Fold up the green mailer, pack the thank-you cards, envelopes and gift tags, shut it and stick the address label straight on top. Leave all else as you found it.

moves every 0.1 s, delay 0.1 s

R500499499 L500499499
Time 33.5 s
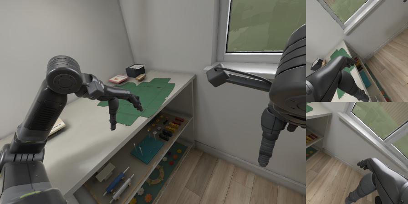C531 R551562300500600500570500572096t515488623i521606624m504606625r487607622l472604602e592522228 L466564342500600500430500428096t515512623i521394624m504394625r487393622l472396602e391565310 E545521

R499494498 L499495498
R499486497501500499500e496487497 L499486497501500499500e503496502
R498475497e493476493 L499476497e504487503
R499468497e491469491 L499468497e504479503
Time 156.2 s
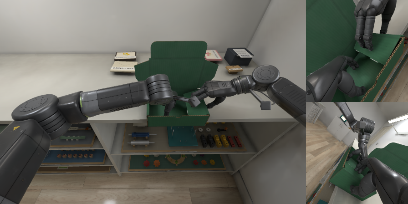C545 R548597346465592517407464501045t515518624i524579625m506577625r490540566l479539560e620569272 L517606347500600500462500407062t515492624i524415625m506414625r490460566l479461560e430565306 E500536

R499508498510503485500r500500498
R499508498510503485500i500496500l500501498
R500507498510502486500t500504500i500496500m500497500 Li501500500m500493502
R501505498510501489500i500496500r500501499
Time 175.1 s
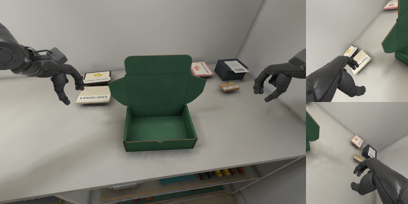C545 R593572335500600495491505599025t515527624i524567625m506566626r490540566l479539560e633548248 L433573337499600494489494401062t515491624i524414625m506414625r490460566l479461559e373551268 E500536

hold
hold
hold
hold
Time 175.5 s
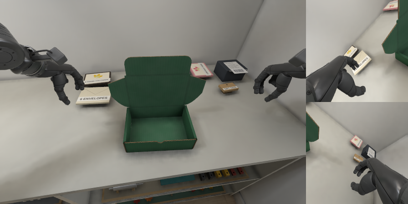C545 R593572336500600495491505599025t515527624i524567625m506566626r490540566l479539560e633548250 L433572338500600494489494401062t515491624i524414625m506414625r490460566l479461559e373551270 E500536

hold
hold
hold
Lt500502500i500498500
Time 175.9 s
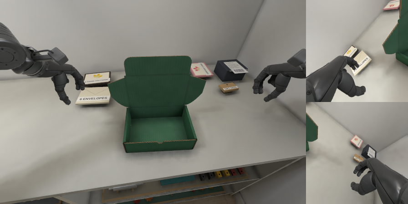C545 R593573336500600495491505599025t515527624i524567625m506566626r490540566l479539560e633548250 L433573338499600494489494401062t515491624i524414625m506414625r490460566l479461559e373551269 E500536

Lt500511500i500487498m500494499r500500504l500500501
Lt499526496i499473493m499479496r499493526l501500514
Lt499536487i498464485m499468490r495459547l497484538
Lt499532484i497474488m498469488r495422536l493443540
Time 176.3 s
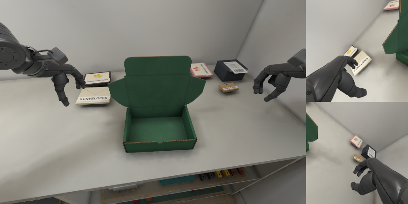C545 R593572336500600495491505599025t515527624i524567625m506566626r490540566l479539560e633548250 L433573338499600494489494401085t515503624i524400623m506406624r491460575l479462564e373551269 E500536

Lt499519487i498483489m499476487r497424512l490418510
Lt501507493r503456494l493434485
Lt501503496r503483493l499472483
Lr502490494l501493493
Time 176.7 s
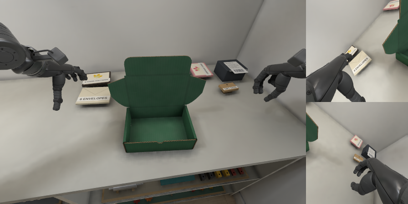C545 R593572336500600495491505599025t515527624i524567625m506566626r490540566l479539560e633548250 L433573338500600494489494401096t515535608i521371608m504370609r486377609l469380589e373551269 E500536

L499500508500499500500t500496504i500506505m500506505r501501503l503505505
L497503525501497500500t500489509i500512510m500512510r500506506l502505505
L495505541501494500500t500488509r500508506l501505505
R500500500 L494507548501493500500t500493505i500503501m500502500r500505504
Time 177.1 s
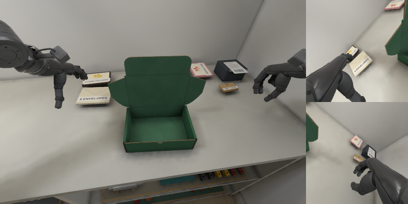C545 R593572336500600495491505599025t515527624i524567625m506566626r490540566l479539560e633548250 L432573342500600494490494401096t515532611i521376612m504376614r488375610l472383592e375552271 E500536

L494506549502493500500t500505497i500502501m500502501r500502501l500501501
L494505549502494500500t500503498r500502502
L494505549503493501500t500500499i500502502r500502501
L495505549503493501500t500497502e525496526
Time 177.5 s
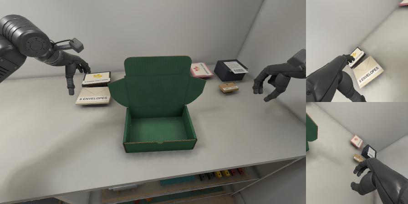C545 R593573336500600495491505599025t515527624i524567625m506566626r490540566l479539560e633548249 L430576360500600495499495400096t515529613i521382616m504381617r488380614l472385594e382553281 E500536

L495505548502493500500t500496503
L494504549502493500500t500491505i500506503m500504502
L494505549503494500500t500499500i501500500m500501500
L494505549503493501500t500501499i500499499
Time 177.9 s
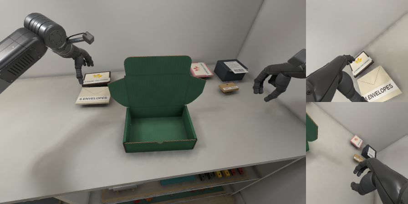C545 R593573336500600495491505599025t515527624i524567625m506566626r490540566l479539560e633548249 L429578379501600497508496400096t515523617i521384618m504383618r488382615l472385595e392552291 E500536

L494505545503494500500
L495505538502494500500t500501500
L496506527
L498506514
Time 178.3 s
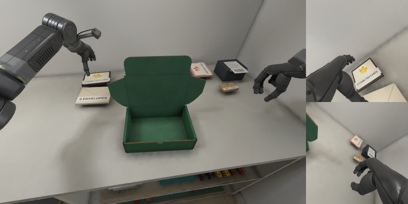C545 R593573336500600495491505599025t515527624i524567625m506566626r490540566l479539560e633548249 L427581396501600499516498401096t515524616i521383617m504383618r488382615l472385595e407550299 E500536

L498506504
hold
L499500499501499500500
L500499499
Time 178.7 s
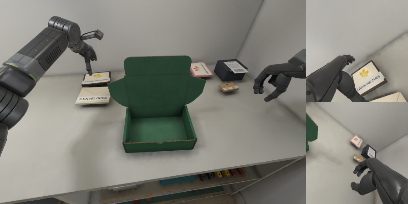C545 R593572336500600495491505599025t515527624i524567625m506566626r490540566l479539560e633548249 L426584400500600499517499401096t515523617i521383617m504383618r488382615l472385595e411551301 E500536

L500499499
L500501499
L501511504
L504525509500499500500
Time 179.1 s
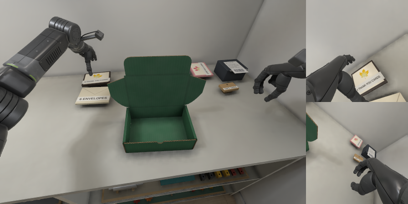C545 R593573336500600495491505599025t515527624i524567625m506566626r490540566l479539560e633548249 L426584400500600500518500402096t515523617i521383617m504383618r488382615l472385595e411551302 E500536

L505534511
L505535510
L502530506
L500527502
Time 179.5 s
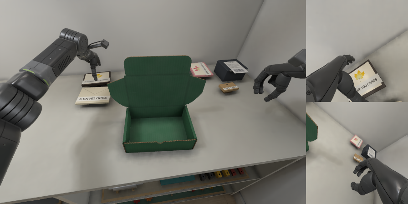C545 R593573336500600495491505599025t515527624i524567625m506566626r490540566l479539560e633548249 L428595404500600499519499402096t515523617i521383617m504383618r488382615l472385595e416555303 E500536

L499522499
L499518498
L500510498
L499504499
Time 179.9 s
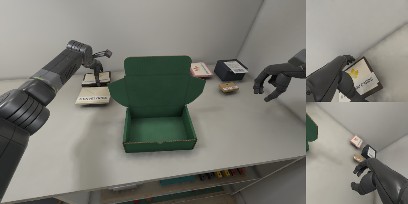C545 R593572336500600495491505599025t515527624i524567625m506566626r490540566l479539560e633548249 L429605405500600500519500402096t515523617i521383617m504383618r488382615l472385595e418560303 E500536

hold
hold
hold
hold
Lt500499501i500500501m500501502r500502501l500502502
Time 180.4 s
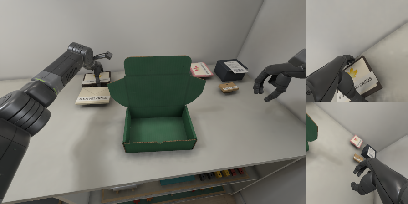C545 R593573336500600495491505599025t515527624i524567625m506566626r490540566l479539560e633548249 L428606405500600500519500402096t515523617i521383617m504383618r488382615l472385595e418560303 E500536

Lt500492505i500506505m500506505r500507505l500507506
Lt500488506i500511507m500511507r500511507l500511508
Lt500494503i500514507m500513505r500512505l500509506
Lt500494502i500503501m500499499r500504502l500503502
Lt501490503i500504501m500495497
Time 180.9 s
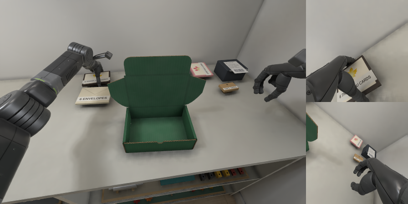C545 R593573336500600495491505599025t515527624i524567625m506566626r490540566l479539560e633548249 L428605405500600500519500402096t515520620i521388622m505395625r488394621l472396603e418560304 E500536

Lt501489503i499502500
L500499497t500493502i499504501
Li500505502e497497499
L499499497t500493502i500509503m500502501r500501500l500501501
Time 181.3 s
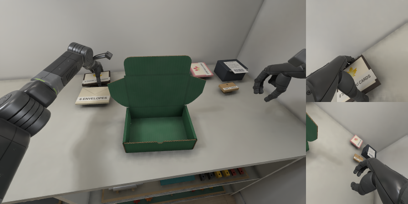C545 R593573336500600495491505599025t515527624i524567625m506566626r490540566l479539560e633548249 L429606405500600500519500402096t515513622i521388621m504388622r488392621l472395602e418560303 E500536

L499499498
Lt500490503m500503501
Lt500488503
hold
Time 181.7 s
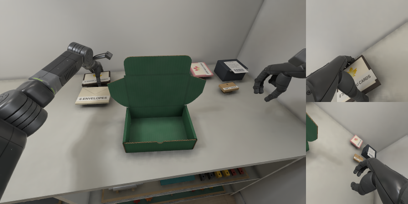C545 R593572336500600495491505599025t515527624i524567625m506566626r490540566l479539560e633548249 L429605404500600500519500402096t515513622i521390621m505391623r488393621l472396602e417559303 E500536

Lt500487503i500508503
hold
L499495499
L499486499
L500475497t500490502i499510503r500503501
L500464492r500502501
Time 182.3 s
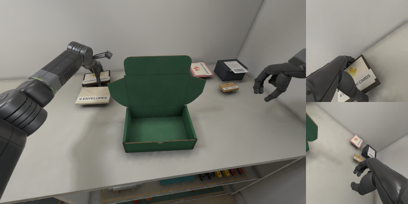C545 R593572336500600495491505599025t515527624i524567625m506566626r490540566l479539560e633548249 L429603404500600500519500402096t515511623i521389621m505391623r488392621l472397603e416557303 E500536

L501459484
L503458475
L505463466t499492502r500504501
L506470459
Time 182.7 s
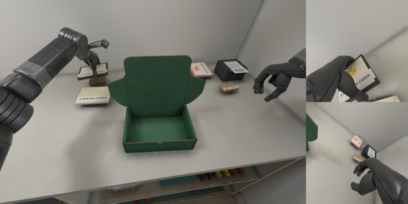C545 R593572336500600495491505599025t515527624i524567625m506566626r490540566l479539560e633548249 L430588398500600500519500402096t515510623i521389621m505391623r488392621l472397603e406553299 E500536

L506477453e465496479
L507486448500501500500e464499476
L508493444499502500500e465501474
L509498444499503500500
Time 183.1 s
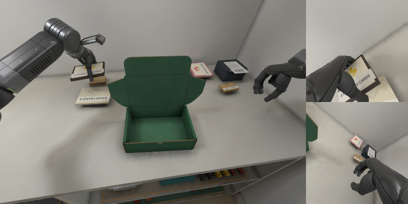C545 R593573336500600495491505599025t515527624i524567625m506566626r490540566l479539560e633548249 L432581383500600501519501402096t515512622i521390621m505391623r488393621l472397603e396553293 E500536

L508498444499503500500
L508497445499503500500
L508497444499503499500
L509497444499503499500
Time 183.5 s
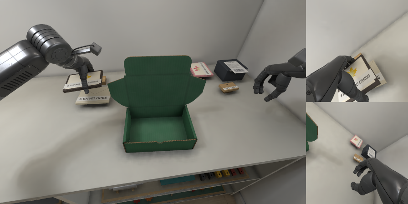C545 R593572336500600495491505599025t515527624i524567625m506566626r490540566l479539560e633548249 L435580359499600501515501401096t515513622i521390621m505391623r488394622l472397603e382554281 E500536

L509498444499503500500e482497478
L509498445499503500500e484495479
L509497445e484496479
L509497444499503500500e487497481
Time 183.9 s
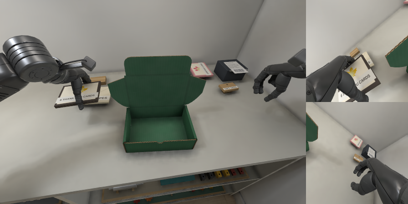C545 R593572336500600495491505599025t515527624i524567625m506566626r490540566l479539560e633548250 L438579341499600501511501401096t515513622i521390621m505391623r488394622l472397603e377554275 E500536

L511497447e489496485
L516498454500503500500
L527499467501502500500
L541499483503502500500
